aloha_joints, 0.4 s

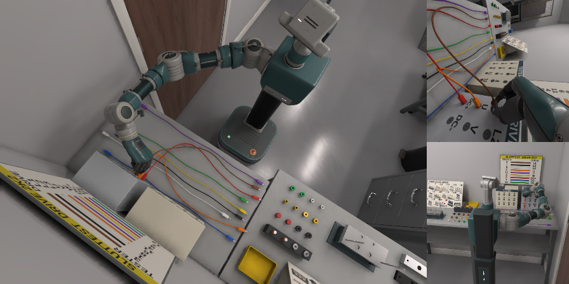R joints 84 48 -58 62 109 -71 -100, 709 -267 179, 67 7 -74, -9 100 0, 0, tips 17 38 123, 16 58 125, 7 45 63, -10 43 56, -22 42 50. Torso joints 598. Base. Camera 704 -1 1003, -28 -11 -95, -55 84 6
[1.460, 0.844, -1.017, 1.084, 1.907, -1.240, -1.746, 0.00, 0.017, 0.038, 0.123, 0.016, 0.058, 0.125, 0.007, 0.045, 0.063, -0.010, 0.043, 0.056, -0.022, 0.042, 0.050, 0.598, 0.000, 0.000, 0.000]

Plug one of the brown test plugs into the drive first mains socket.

[1.473, 0.804, -1.017, 1.011, 1.899, -1.248, -1.779, 0.00, 0.018, 0.064, 0.110, 0.021, 0.031, 0.111, 0.006, 0.045, 0.063, -0.010, 0.043, 0.056, -0.022, 0.042, 0.050, 0.598, 0.000, 0.000, -0.001]
